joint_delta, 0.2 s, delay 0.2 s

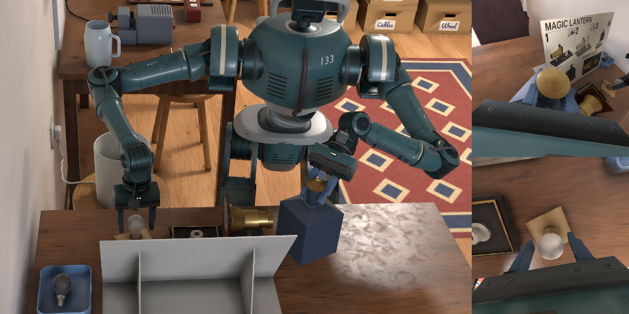R joints 52 74 -62 100 -101 83 12, 417 -417 62, 1 0 -100, 22 -97 0, 66. L joints 58 29 -55 121 -143 75 39, 498 4 246, 67 -49 -57, -59 -81 1, 35. Torso joints 340. Base. Camera 1919 -302 1314, -82 7 -56, 3 100 8

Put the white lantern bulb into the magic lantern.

R498500499500499497500496 L500500501501500500500465 B500500500
